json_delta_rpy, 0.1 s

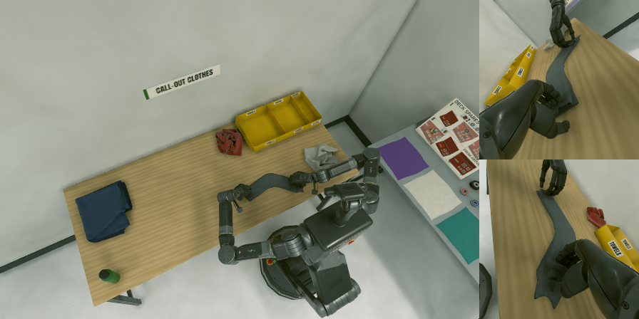R 353 -77 22, 3 3 -100, 71 70 4, 42, tips 15 19 124, 21 76 125, 4 76 125, -13 76 122, -28 78 110. L 434 240 23, 3 -16 -99, -18 97 -16, 41, tips 15 -19 124, 21 -75 125, 4 -75 126, -13 -75 122, -28 -77 109. Base. Camera -95 632 1736, 40 -25 -88, -47 -88 4

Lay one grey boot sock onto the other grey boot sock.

{"right": {"position": {"x": -3.7, "y": -5.0, "z": 7.5}, "rotation": {"roll": -0.1, "pitch": 0.0, "yaw": -0.5}, "grip": 0.49, "thumb": {"thumb_x": 0.0, "thumb_y": 3.4, "thumb_z": 0.0}, "index": {"index_x": 0.0, "index_y": -4.2, "index_z": 0.0}, "middle": {"middle_x": 0.0, "middle_y": -3.0, "middle_z": 0.0}, "ring": {"ring_x": 0.0, "ring_y": -3.0, "ring_z": 0.0}, "little": {"little_x": 0.0, "little_y": -3.1, "little_z": 0.0}}, "left": {"position": {"x": -0.2, "y": 1.9, "z": 6.9}, "grip": 0.57, "thumb": {"thumb_x": 0.0, "thumb_y": 2.8, "thumb_z": 0.0}, "index": {"index_x": 0.0, "index_y": -3.5, "index_z": 0.0}, "middle": {"middle_x": 0.0, "middle_y": -2.8, "middle_z": 0.0}, "ring": {"ring_x": 0.0, "ring_y": -2.7, "ring_z": 0.0}, "little": {"little_x": 0.0, "little_y": -2.7, "little_z": 0.0}}}
